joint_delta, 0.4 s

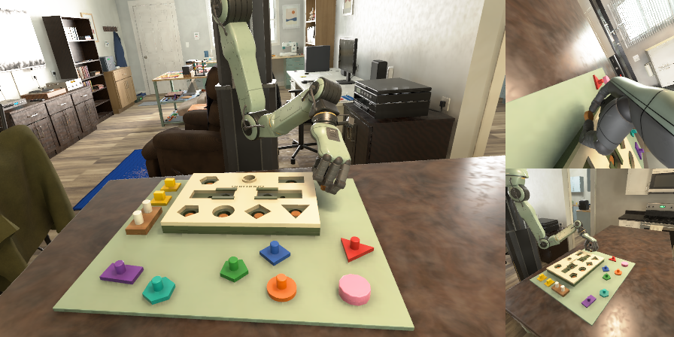R joints -44 10 112 -31 -89 9, 526 280 46, 15 -30 -94, 94 33 5, 8, tips 23 36 128, 24 75 130, 8 52 81, -13 49 72. Torso joints 703. Base. Camera 1224 211 426, -90 -14 -41, -12 99 -7

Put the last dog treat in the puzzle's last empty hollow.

R563440640534452415498t501501499i500498499m500500501r500500500 B500500500
